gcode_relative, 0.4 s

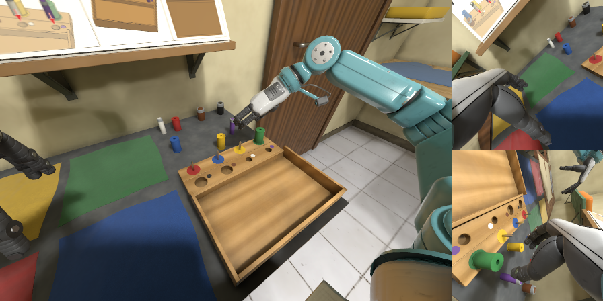R 561 -323 108, 53 4 -85, -8 100 0, 56, tips 15 11 125, 21 83 125, 4 82 126. L 461 105 187, 0 0 -100, -100 0 0, 96, tips 15 12 123, 21 -106 124, 4 -106 125. Base. Head -32 42. Camera 250 -44 359, 63 -39 -67, -53 -85 0

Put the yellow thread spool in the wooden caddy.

T1 G91 G1 X35.9 Y57.8 Z-16.0 A-0.3 B-2.6 C-1.9 S55.9
T1 M100 (index) 0.0 -1.1 0.0
